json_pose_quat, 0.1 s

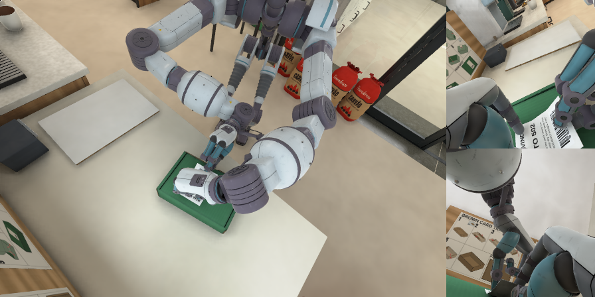R 868 4 109, 85 -13 -50, 46 -27 85, 0, tips 23 51 152, 26 66 154, 9 56 79. L 952 -12 96, 0 -2 -100, -3 100 -2, 11, tips 21 -36 153, 23 -81 155, 8 -54 93. Base. Camera 1159 52 740, -52 -4 -85, -33 93 16
{"right": {"position": [0.868, 0.004, 0.109], "rotation": [0.342, 0.710, 0.498, 0.362], "gripper": 0.000, "thumb": [0.023, 0.051, 0.152], "index": [0.026, 0.066, 0.154], "middle": [0.009, 0.056, 0.079]}, "left": {"position": [0.952, -0.012, 0.096], "rotation": [0.001, 0.016, -1.000, 0.009], "gripper": 0.011, "thumb": [0.021, -0.036, 0.153], "index": [0.023, -0.081, 0.155], "middle": [0.008, -0.054, 0.093]}, "base": [0.000, 0.000, 0.000]}

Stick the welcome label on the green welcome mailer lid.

{"right": {"position": [0.868, 0.003, 0.109], "rotation": [0.342, 0.711, 0.497, 0.362], "thumb": [0.028, 0.063, 0.147], "index": [0.028, 0.053, 0.149]}, "left": {"position": [0.952, -0.012, 0.092], "index": [0.022, -0.081, 0.155]}}
